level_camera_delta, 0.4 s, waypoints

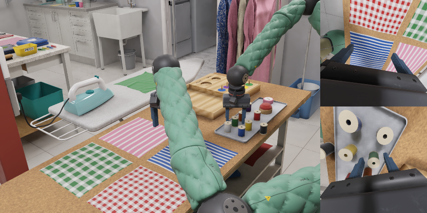R 293 677 1270, 0 100 0, -99 0 15, 56. L 1 524 954, 0 100 0, -75 0 66, 110. Base. Camera 706, -2 42 91, 100 5 0

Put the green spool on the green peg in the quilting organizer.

R500501499500500500494 L500500500 B500500500
